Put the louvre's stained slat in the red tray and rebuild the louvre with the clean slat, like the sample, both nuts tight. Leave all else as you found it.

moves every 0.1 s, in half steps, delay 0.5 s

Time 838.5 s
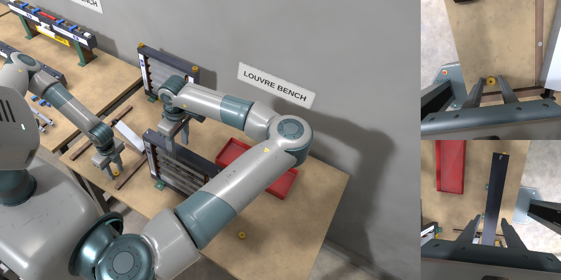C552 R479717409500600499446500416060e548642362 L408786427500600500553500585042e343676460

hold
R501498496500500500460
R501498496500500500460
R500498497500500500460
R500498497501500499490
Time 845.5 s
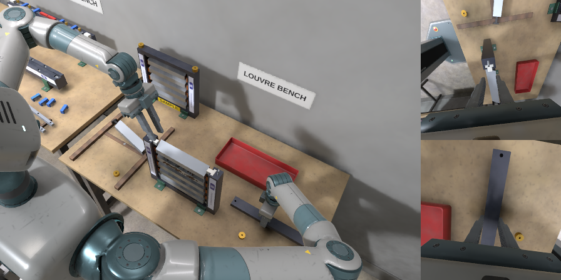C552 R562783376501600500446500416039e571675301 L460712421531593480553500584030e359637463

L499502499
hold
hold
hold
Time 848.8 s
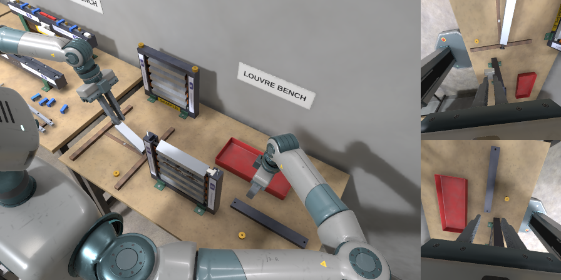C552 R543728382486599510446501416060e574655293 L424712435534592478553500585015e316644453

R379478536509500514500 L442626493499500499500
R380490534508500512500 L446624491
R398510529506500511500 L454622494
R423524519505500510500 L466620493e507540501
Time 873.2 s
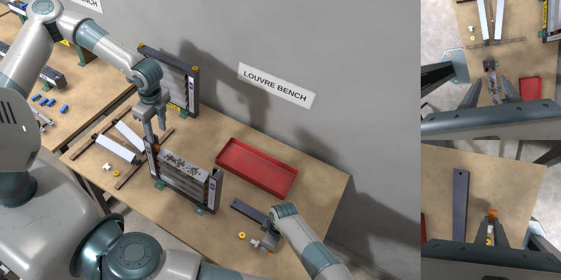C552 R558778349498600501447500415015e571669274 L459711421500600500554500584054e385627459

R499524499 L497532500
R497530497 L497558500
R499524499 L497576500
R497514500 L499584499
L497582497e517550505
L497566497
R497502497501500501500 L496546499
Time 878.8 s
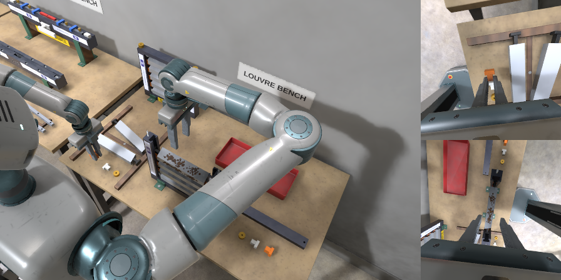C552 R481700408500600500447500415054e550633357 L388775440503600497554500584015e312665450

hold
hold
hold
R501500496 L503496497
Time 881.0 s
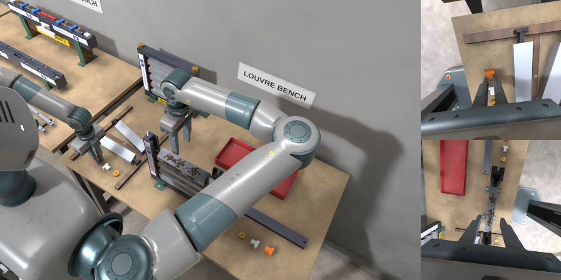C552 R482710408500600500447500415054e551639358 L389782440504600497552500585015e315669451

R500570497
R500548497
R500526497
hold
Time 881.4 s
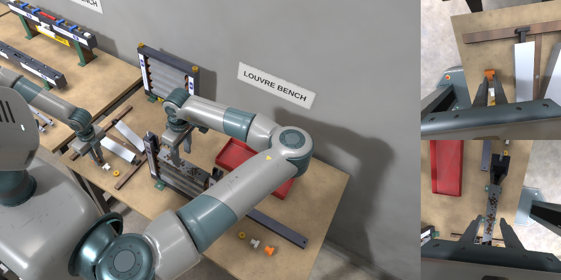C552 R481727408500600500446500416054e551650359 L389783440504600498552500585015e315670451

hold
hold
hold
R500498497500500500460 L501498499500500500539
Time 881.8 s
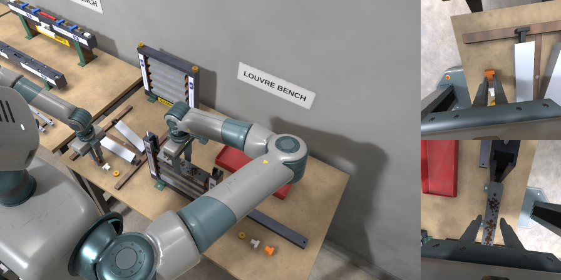C552 R482739407500600500446500416054e550657360 L389783440503600498552500585015e315670451

R500498497500500500460
R500498497500500500464
hold
hold
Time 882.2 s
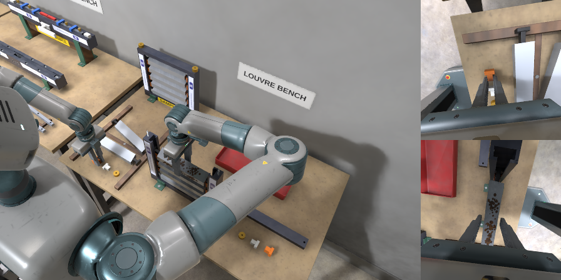C552 R482741407500600500446500416054e550658360 L389783440504600498552500585015e315670451

hold
hold
hold
R500484497 L500492497
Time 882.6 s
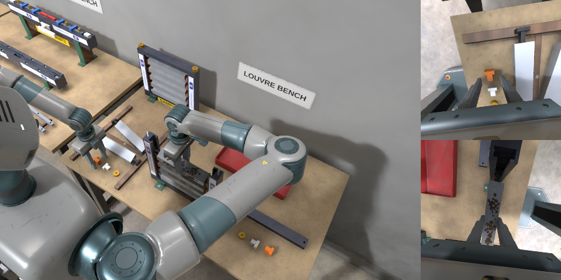C552 R482741407500600500446500416035e550658360 L389783440504600497552500585054e315670451

R500468497 L500482497
R500450497 L500464497
R500438497 L501446499
R500432497 L504430504
R501430496 L512424511501502501500
R501428499 L525432526501506501500
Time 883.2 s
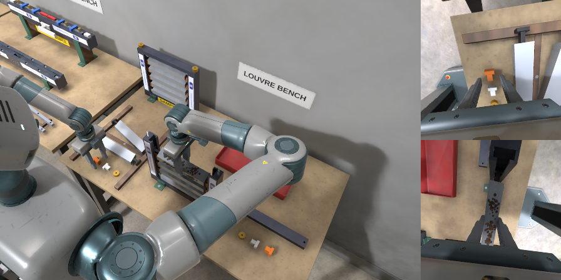C552 R481740407500600500446500416035e550658360 L389782440504600497552500585054e315669451

R501426496 L537446536501508501500e534470520
R501414499 L546462547501510501500
R504402498e500438492 L549472553501512501500
R516388503e501428484 L549478553501512501500
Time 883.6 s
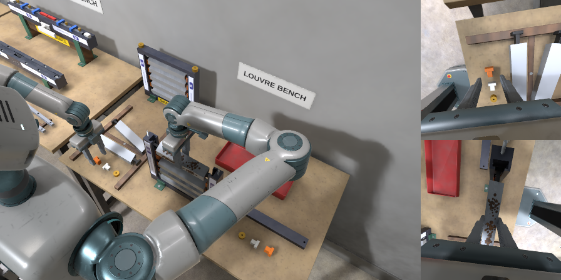C552 R481730407500600500446500416035e550653360 L389774440504600498552500585054e313666450

R533388508 L549480553501512501500
R566416519 L551480554501510501500
R599452528 L551480554503510503500
R622480538 L552480555503512503500
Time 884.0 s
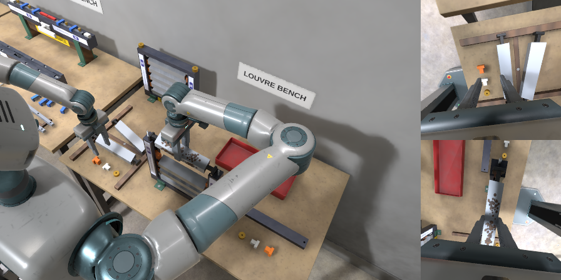C552 R482717407500600500446500416035e551645359 L395765447503600498556500583054e316661452

R632494541 L552480555501512501500
R634500543 L551480554501512501500
R632500541 L547480553503510500500e557488517
R632500541 L543482547503510500500
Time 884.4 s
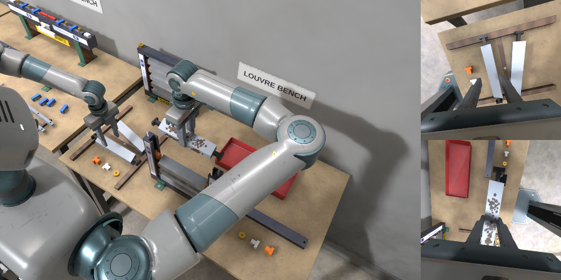C552 R488701410500600500446500416035e552634355 L403762456502600498561500579054e324659456

R635502541 L537484539503508500500
R632514541 L527488527501506501500
R627528539 L516492518
R609558534
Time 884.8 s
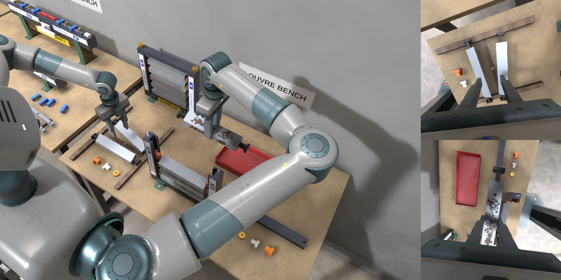C552 R510700417500600499446499416035e557636348 L411759466500600499567501574054e332658459

R588588528e499544510
R568612521
R552626517
R543632515
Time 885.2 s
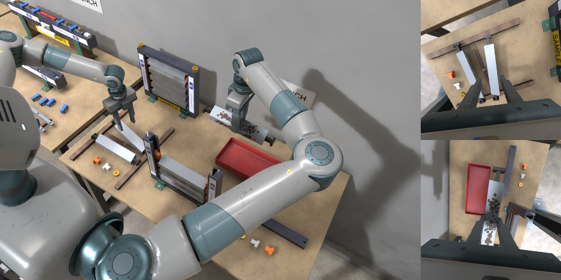C552 R534702426499600499446499416035e559640345 L418757472500600500570500571054e340656462

R539634514
R537634512
R536632511
R532630507
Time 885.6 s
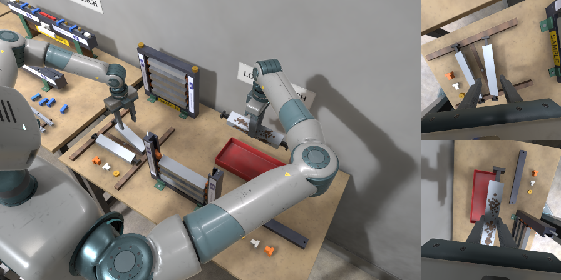C552 R546716430500600500446500416035e560645345 L418757473500600500570500571054e340656462

R524624506
R514612502
R507596501
R501566499
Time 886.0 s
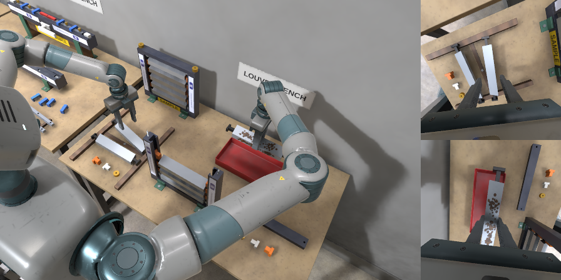C552 R553738433500600499446500416035e559657348 L418757473500600500570500571054e340656462

R499536499
R500514497
hold
hold
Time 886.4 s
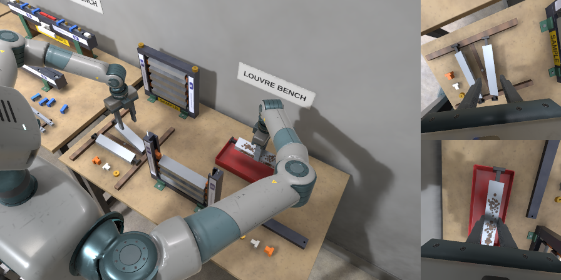C552 R558760434500600500446500416035e555671351 L418757473500600500570500571054e340656462

hold
hold
hold
hold
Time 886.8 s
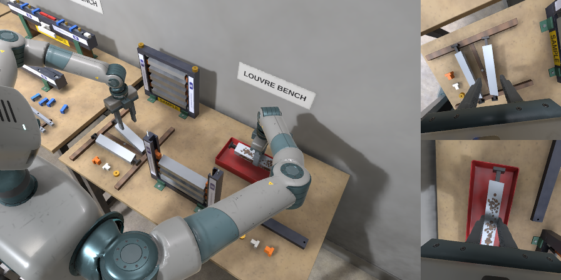C552 R558765434501600500446500416035e554674352 L418757473500600500570500571054e340656462

R497496497
hold
R499496499
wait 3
R499510499 L497514497
R497526497 L497536497
R497550497 L496570499
R500564497 L497594500
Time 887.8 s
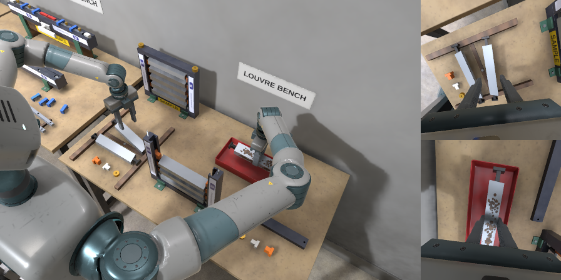C552 R557765434501600500446500416035e554674352 L418757473500600500570500571054e340656462

R500572497 L497604500e528556501
R500568497 L499596499e531550501
R500552497 L500574497
R500534497 L500550497
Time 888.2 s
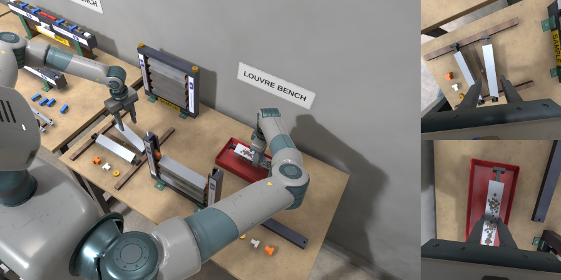C552 R557768434500600500446500416035e554675352 L418761473500600500570500571054e341657462

L500524497
hold
hold
R499498499
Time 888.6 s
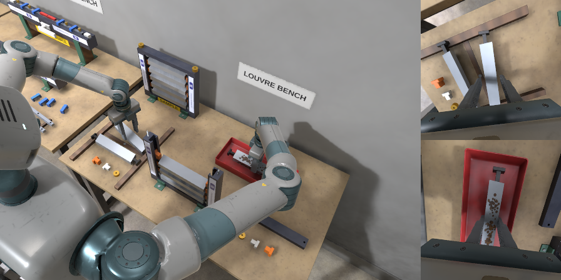C552 R557780434500600500446500416035e550681354 L417777473500600499570501571054e344665462

hold
hold
R500498497500500500527 L500498497500502500460
L500498497500502500460
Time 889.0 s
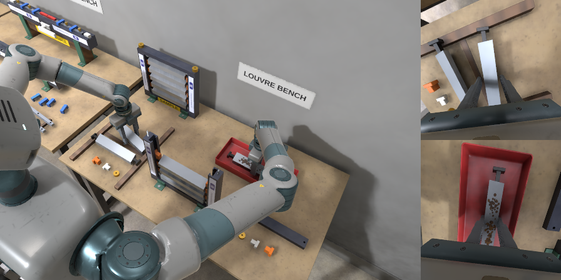C552 R557783434501600500446500416035e549684354 L417782473500600500570500571054e346669462

L500498497500500500462
hold
hold
hold
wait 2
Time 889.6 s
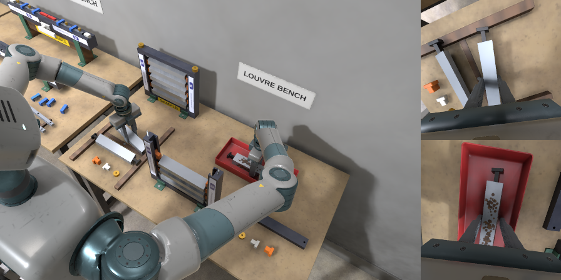C552 R557783434501600500446500416062e549684355 L417782473500600500571500571035e346669462

R499490499 L501482499
R499480499 L501460499
R500460497 L501424499
R500442494 L500392497
R503428484 L501370493500498500500
R507422471 L502358491e479428500
R516438447 L507356490500496500500
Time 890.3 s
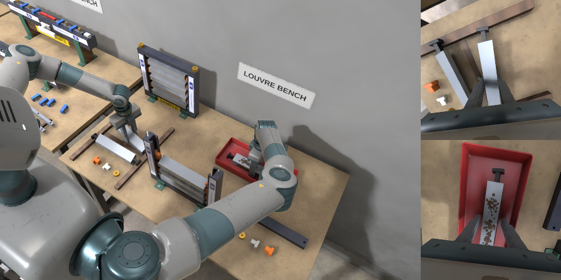C552 R557783434501600500446500416062e549684355 L417782473500600500570500571035e346669462

R522460428 L509354490500494500500
R527482411 L508354488500494500500
R528492407e543484420 L509354487499494501500e493430496
R525496404 L508356488499494501500e495430493
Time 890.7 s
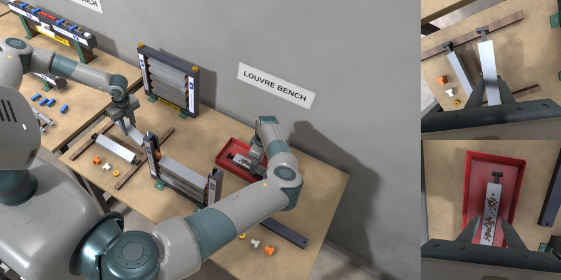C552 R557775434501600500446500416062e552680353 L418767473500600500570500571035e342661462

R521498403 L508356488499494501500e501430493
R513500402 L509356487500494500500e505434491
R509500400 L516360479500494500500e512436492
R505498399 L533378460500494500500e531438496
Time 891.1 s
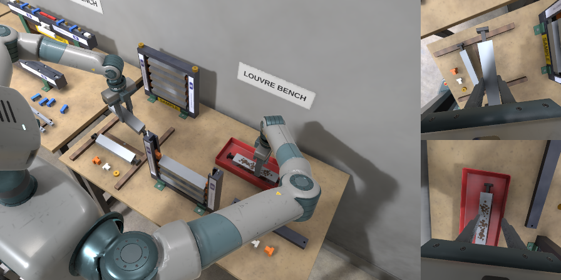C552 R561767424501600500446501416062e560674342 L419743472501600500568499573035e338649461

R501498401 L555400439499494501500
R495498401 L575436417499494501500
R491500403 L589466405500494500500
R487498402 L595486397500494500500
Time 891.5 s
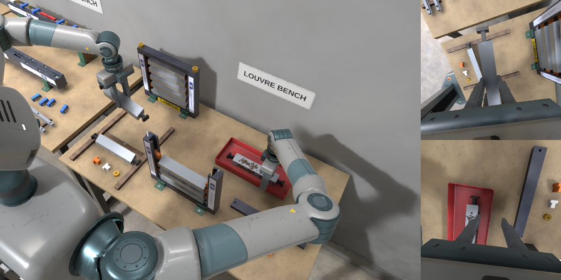C552 R565767408501600500446501416062e567672327 L420719470501600500565500576035e336638459

R484498402 L598494395499494499500e615474504
R481498402 L597496393499494499500e620474498
R479498401 L597496393499494499500e623474492
R479498401 L597496393499494499500
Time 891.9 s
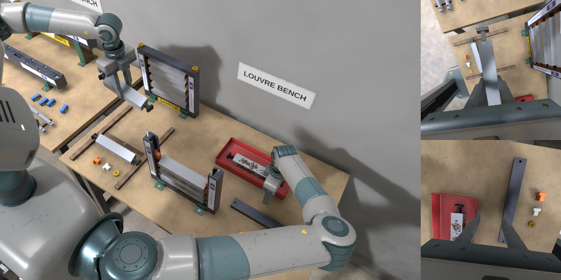C552 R565767392501600500446501416062e571670312 L428702462500600500563500578035e343628459

R480498403 L598496395500494497500
R481500405 L597496396500494497500
R481504410 L595498395499494499500e630484467
R484514426 L595498395499494499500
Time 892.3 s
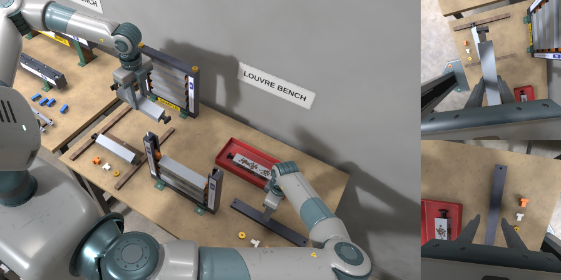C552 R563767376501600500446501416062e573669297 L445700445500600500560500580035e361623460

R486522447 L591504399
R493522469 L575532417501496499500
R495516485 L555562439
L531584466
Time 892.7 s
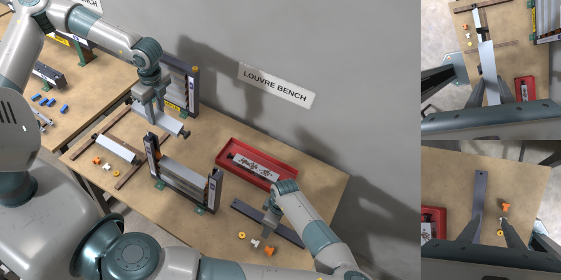C552 R560767360501600500446501416062e572667282 L462700428500600500557500582035e382619457

L512584484
L500562494
L497536497
hold
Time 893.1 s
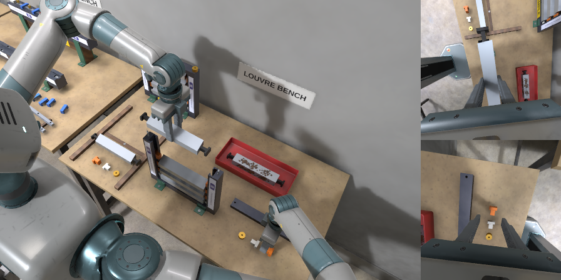C552 R559770349500600500446500416062e571667273 L477701411500600500554500584035e403618451

hold
hold
hold
hold
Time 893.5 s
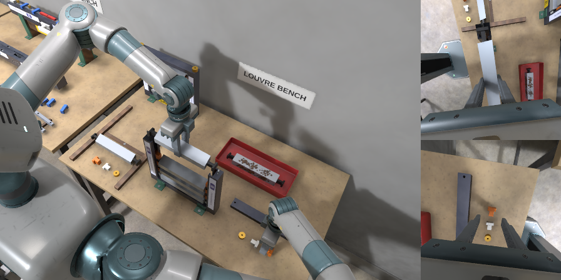C552 R558772349500600500446500416062e571668273 L481714407500600500554500584035e411625450

hold
hold
R496498502 L493498502
hold
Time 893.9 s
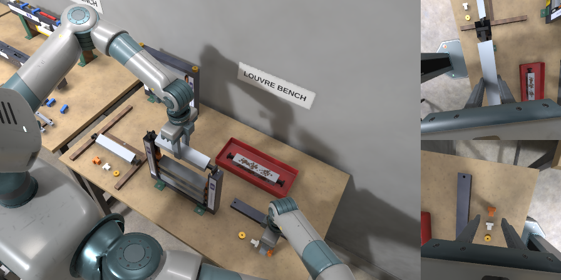C552 R558772349500600500446500416062e571668273 L482716407501600500554500584035e411627450

hold
hold
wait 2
R497510500500498500468 L499506499
R497524500e502506515 L499514499
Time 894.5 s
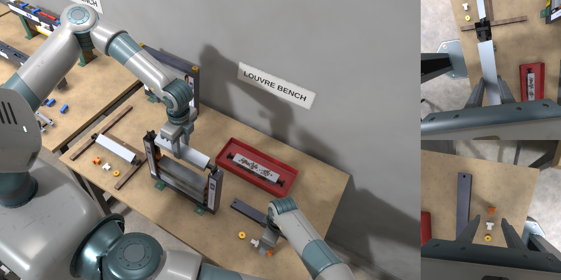C552 R558772349500600500446500416062e571668273 L481716407501600500554500584035e411627451

R497544500e502512521 L499520499499498499500
R497554500 L499522499
R499550499 L497528500
R497536500 L497538500500500500500e510522501
L496546499e513528501
